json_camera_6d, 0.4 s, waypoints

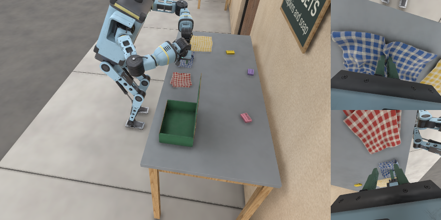R 120 -334 1509, 9 25 96, -98 -12 12, 44. L 154 -421 1759, 0 70 71, 16 -70 70, 8. Base. Camera 973, 0 -70 -71
{"right": {"position": [0.120, -0.334, 1.509], "rotation": [-0.150, 0.960, -0.234, -0.985, -0.124, 0.122], "gripper": 0.044}, "left": {"position": [0.154, -0.421, 1.759], "rotation": [-0.987, -0.111, 0.116, 0.160, -0.701, 0.695], "gripper": 0.008}, "base": [0.000, 0.000, 0.000]}

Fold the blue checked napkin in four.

{"right": {"position": [0.120, -0.335, 1.508], "rotation": [-0.150, 0.960, -0.235, -0.985, -0.124, 0.120], "gripper": 0.044}, "left": {"position": [0.154, -0.446, 1.733], "rotation": [-0.987, -0.113, 0.115, 0.161, -0.690, 0.706], "gripper": 0.004}, "base": [0.000, 0.000, 0.000]}
